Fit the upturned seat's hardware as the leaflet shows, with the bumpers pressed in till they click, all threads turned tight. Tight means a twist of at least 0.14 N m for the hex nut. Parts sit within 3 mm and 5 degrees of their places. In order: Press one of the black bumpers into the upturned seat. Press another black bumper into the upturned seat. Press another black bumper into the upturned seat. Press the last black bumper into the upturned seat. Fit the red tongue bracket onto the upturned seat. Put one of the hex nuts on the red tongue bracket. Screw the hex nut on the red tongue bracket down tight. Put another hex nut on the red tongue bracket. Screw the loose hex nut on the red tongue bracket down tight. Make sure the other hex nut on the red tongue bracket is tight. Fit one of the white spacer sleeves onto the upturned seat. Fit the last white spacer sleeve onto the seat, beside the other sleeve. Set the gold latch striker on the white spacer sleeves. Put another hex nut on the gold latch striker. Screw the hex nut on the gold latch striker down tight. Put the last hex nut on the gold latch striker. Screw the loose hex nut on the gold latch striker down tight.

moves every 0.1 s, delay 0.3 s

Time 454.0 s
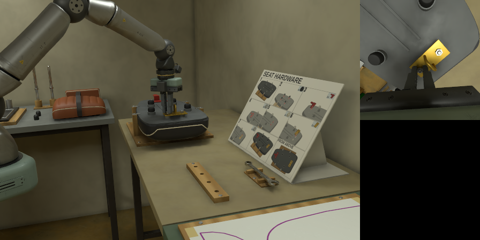C514 R484573572500600500585500448012e419477522

R501501500500551500500
R501501500500546500500
R501501500499539500500
R501501500500528500500
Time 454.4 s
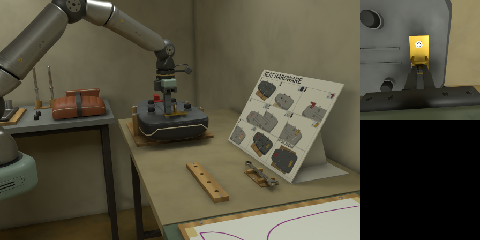C514 R484573572500600500522500402012e416477526

R501501500500518499510
R501501500500509499508
hold
hold
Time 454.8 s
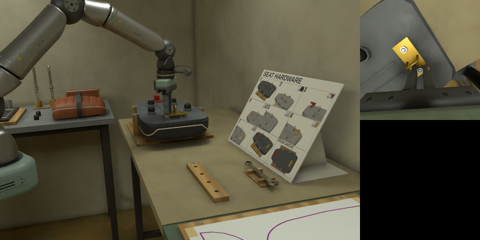C514 R484573572500600500470500405013e414477530

R500499500500497500500
R500497500500482500500
R500496500500465500500
R500497500500455500500
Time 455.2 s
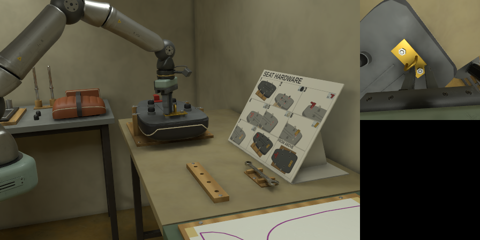C514 R485573572500600500465500406020e413477531

R500499500500450500500
R500500500500448500500
R500500500500448500500
R500500500500448500500
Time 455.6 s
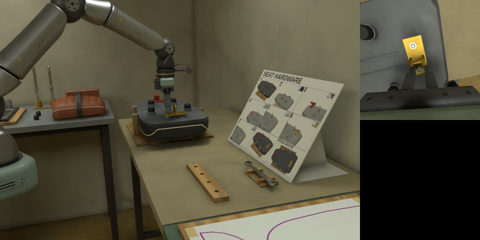C514 R485572572501600500520500402020e415476528

R500500500500448500500
R500501501500448500500
R500501501500447500500
R500500500500448500500
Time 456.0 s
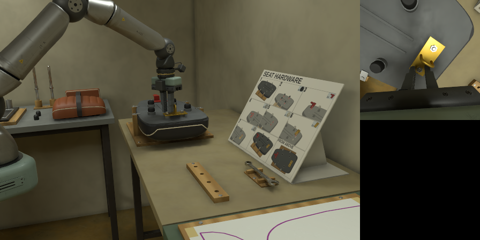C514 R485572572501600500585500447020e418476523

R500500499500448500500
R499500500500448500500
R499500500500449500500
R500501500500454500500
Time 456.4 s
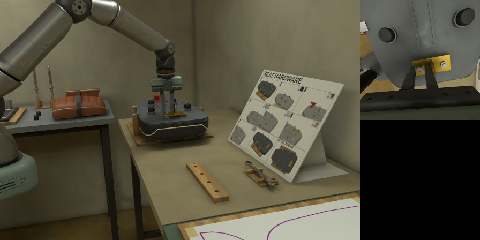C514 R485572572500600501597499524020e422477517

R500503500500461500500
R500503500500472500500
R500502500500483500480
R500501501500491500500
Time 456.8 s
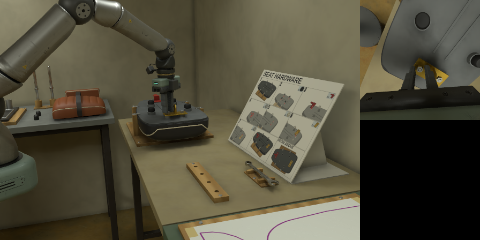C514 R485572572500600501555499583020e425478513

hold
hold
R500500500500504500500
R500500500500519500500
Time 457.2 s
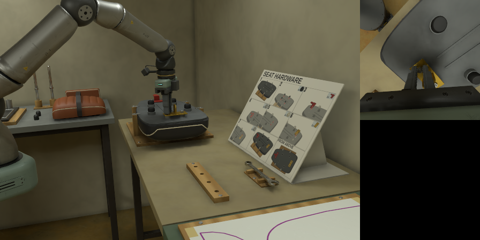C514 R484573572500600500534500594012e427480511

R500500500500535500500
R500500501500545500500
R501500501500550500500
R501500500500551500500
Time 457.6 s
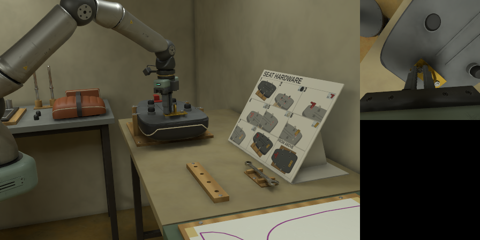C514 R484573572500600500552500585012e427479512

R501500500500552499500
R501500500500553499500
R501500500500552500500
R501500500500552500500
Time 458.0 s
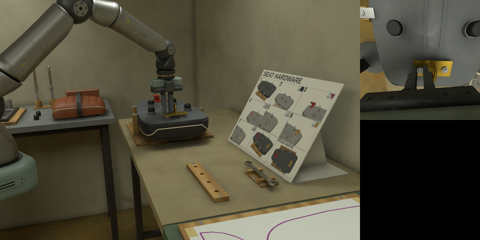C514 R484573572500600501597500525012e423478517

R501500500499552500500
R501500500499552500500
R501500500500552499500
R501500500500552499500
